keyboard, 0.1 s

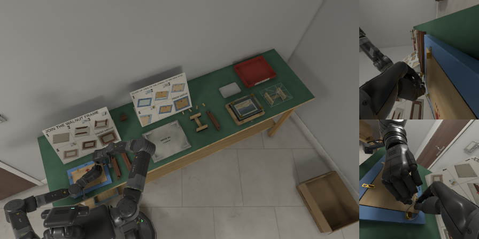R -529 1670 531, -20 98 -7, -97 -20 -9, 0, tips 15 41 126, 17 51 125, 6 44 65, -10 42 58, -21 41 53. L -533 1668 496, -7 54 84, -97 18 -19, 5, tips 15 -32 125, 16 -62 126, 7 -43 74, -10 -40 66, -22 -40 59. Base. Camera 1709, 1 89 46, 100 -1 0

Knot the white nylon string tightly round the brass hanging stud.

L> a1 r1 s2
